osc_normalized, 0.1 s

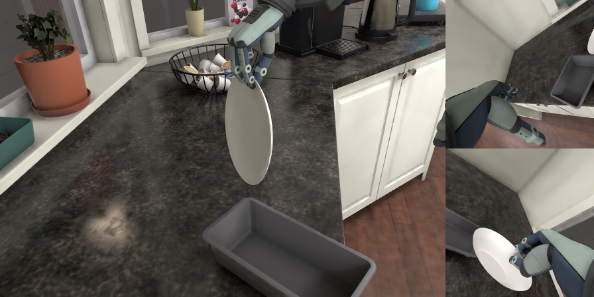R 496 -391 279, 5 4 -100, 99 -9 5, 0, tips 14 33 102, 19 42 105, 5 41 105, -8 36 47. L 465 -67 328, 0 0 -100, -100 0 0, 81, tips 13 10 103, 18 -89 104, 3 -89 105, -11 -90 102. Camera 824 64 509, -42 -73 -54, -84 53 -6

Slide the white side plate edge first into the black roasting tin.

[0.020, 0.137, 0.000, 0.020, 0.026, 0.109, 1.00, 0.000, 0.000, 0.000, 0.000, 0.000, 0.000, 0.000, 0.000, 0.000, 0.000, 0.000, 0.000, 0.000, 0.000, 0.000, 0.000, 0.000, 0.000, -1.00, 0.000, 0.000, 0.000, 0.000, 0.000, 0.000, 0.000, 0.000, 0.000, 0.000, 0.000, 0.000]
